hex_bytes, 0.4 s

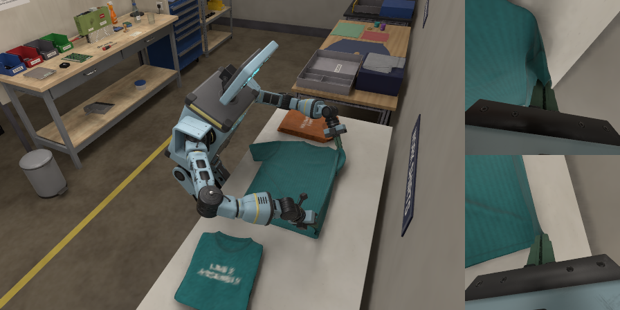R 317 1135 872, 65 74 17, 73 -55 -41, 2. L 553 1119 1381, 20 69 -69, 77 -55 -32, 2. Base. Camera 2013, -2 64 77, 100 3 0

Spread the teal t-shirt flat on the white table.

82F64E75B7C97FD7EDFFA7BB5F37577D680A82FFFF800800800
